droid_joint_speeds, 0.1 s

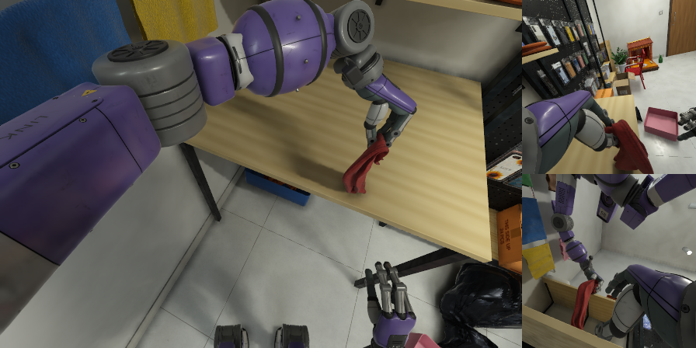R joints -14 13 -5 69 14 95 -1, 221 -247 809, 100 0 0, 0 0 100, 57, tips 15 11 124, 24 83 125, 6 83 125, -10 40 66. L joints 100 -9 -85 54 113 -63 -34, 434 -239 978, -31 -5 -95, 3 100 -7, 1, tips 16 -34 125, 24 -51 126, 3 -48 126, -13 -47 122. Torso joints 461. Base. Head 0 58. Camera 141 0 1334, 53 0 -85, 0 -100 0

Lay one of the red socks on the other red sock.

[0.00, 0.00, 0.00, 0.00, 0.00, 0.00, 0.00, 0.40, 0.000, 0.000, 0.000, 0.000, 0.000, 0.000, 0.000, 0.000, 0.000, 0.000, 0.000, 0.000, -0.07, 0.06, -0.01, -0.04, -0.04, -0.09, -0.22, 1.00, 0.000, 0.000, 0.000, 0.000, 0.000, 0.000, 0.000, 0.000, 0.000, 0.000, 0.000, 0.000, 0.000, 0.000, 0.000, 0.00, 0.00, 0.00]
